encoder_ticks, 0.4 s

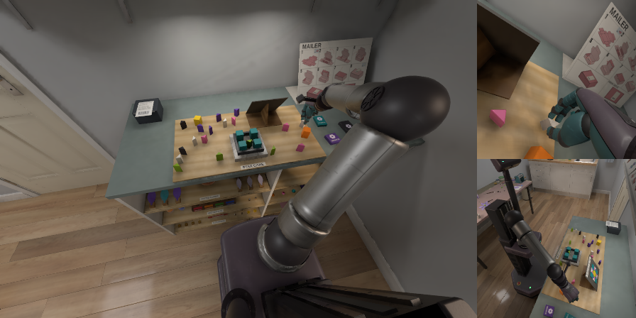R joints 55 32 25 89 -2 26 -19, 556 -310 879, 0 0 -100, 96 -29 0, 12, tips 15 31 125, 24 57 126, 6 59 126, -10 40 66, -21 39 59. Torso joints 542. Base. Head -12 54. Camera 13 137 1418, 57 -12 -81, -20 -98 0
2675,2416,2332,3064,2027,2341,1827,12,15,31,125,24,57,126,6,59,126,-10,40,66,-21,39,59,542,0,0,2048,1915,2667

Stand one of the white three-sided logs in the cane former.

2673,2396,2329,3061,2031,2358,1839,0,16,39,123,23,54,125,6,58,125,-10,40,62,-21,39,57,542,0,0,2048,1914,2667
